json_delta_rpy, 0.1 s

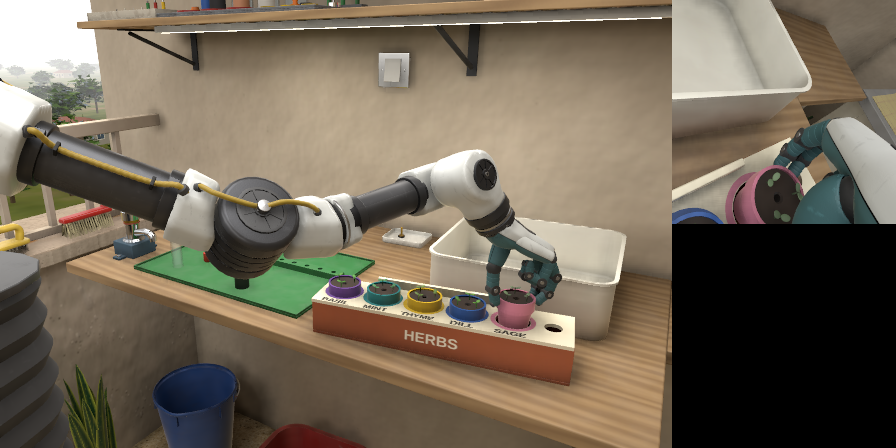R 411 -774 108, -2 -1 -100, 46 -89 0, 52, tips 15 10 124, 24 77 125, 6 78 125, -10 43 56, -22 42 51. Base. Camera -395 -735 479, 90 29 -31, 30 -95 -1

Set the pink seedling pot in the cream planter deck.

{"arm": {"position": {"x": 0.3, "y": 0.1, "z": -5.9}, "grip": 0.39}}
